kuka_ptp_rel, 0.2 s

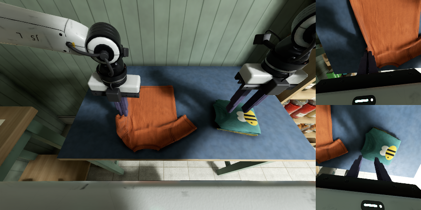R joints 107 65 -100 122 -82 91 57, 377 -275 132, 0 0 -100, -1 -100 0, 44. L joints 113 30 -114 115 -78 75 78, 386 126 94, 0 8 -100, -1 -100 -8, 3. Torso joints 321. Base. Head 0 54. Camera 143 0 480, 58 0 -81, 0 -100 0

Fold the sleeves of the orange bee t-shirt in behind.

L: PTP_REL {A1 -0.33, A2 -4.11, A3 0.56, A4 -2.03, A5 0.68, A6 1.18, A7 1.90}
L: GRIP(0.0)
